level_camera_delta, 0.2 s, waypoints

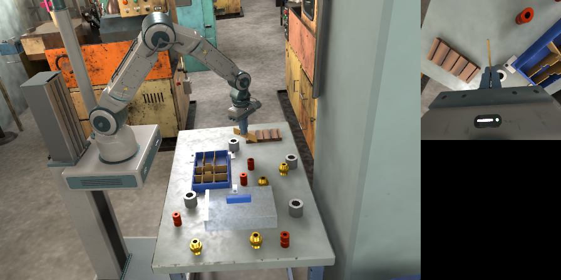R 58 704 1197, 2 100 0, -72 2 -70, 2. Base. Camera 796, -6 52 85, 99 11 0

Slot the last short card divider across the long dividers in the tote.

R467500480499480500498 B500500500
